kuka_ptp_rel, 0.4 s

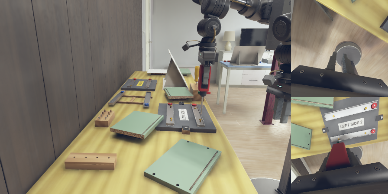R joints 103 3 -114 89 -67 13 14, 527 -42 209, 0 0 -100, -31 -95 0, 42. L joints 96 30 -120 129 -66 -13 0, 387 217 132, 0 0 -100, -9 -100 0, 20. Torso joints 794. Base. Camera 952 724 396, -21 -93 -30, -98 22 0

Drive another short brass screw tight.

R: PTP_REL {A1 -0.26, A2 -0.45, A3 -0.15, A4 -0.78, A5 0.07, A6 0.09, A7 -0.28}
R: GRIP(32.2)
L: PTP_REL {A1 -0.04, A2 0.13, A3 -0.01, A4 -0.15, A5 0.06, A6 0.05, A7 -0.28}
